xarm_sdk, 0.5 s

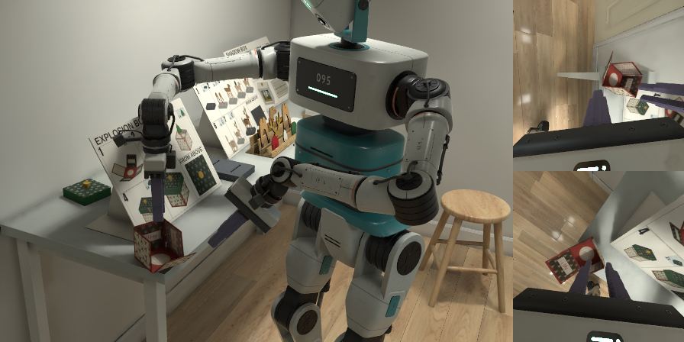R 523 -160 111, -1 0 -100, -57 -82 1, 34. L 455 -16 76, 41 -50 -76, 48 -59 65, 0. Base. Camera 1179 1036 802, -58 -72 -39, -79 62 3
right.set_servo_cartesian([522.8, -160.2, 111.0, 179.6, 0.2, -34.6])
right.set_gripper_position(229)
left.set_servo_cartesian([455.1, -16.2, 76.3, 139.8, -0.1, 39.3])
left.set_gripper_position(0)
base.move(0.0, 0.0, 0.0)

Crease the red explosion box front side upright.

right.set_servo_cartesian([513.0, -148.9, 110.5, 179.1, 0.6, -56.3])
left.set_servo_cartesian([455.1, -16.2, 76.2, 139.8, -0.1, 39.3])
